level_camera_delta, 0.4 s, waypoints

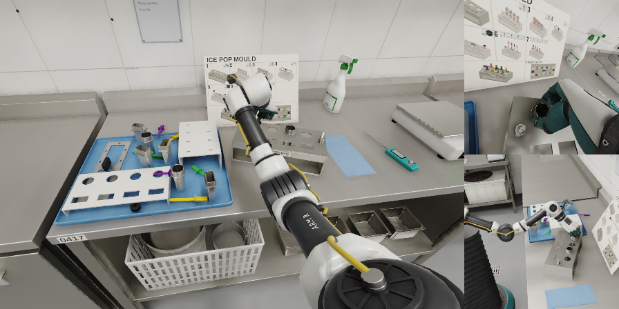R 95 453 725, -16 97 16, 61 -3 79, 18, tips 14 24 124, 14 68 126, 7 45 63, -10 43 56, -22 42 50. Base. Head -38 39. Camera 1468, 1 65 76, 100 -2 0

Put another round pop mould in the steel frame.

R500500500500500500509t501494500i501507500m500499506r500499504l500499503 B500500500
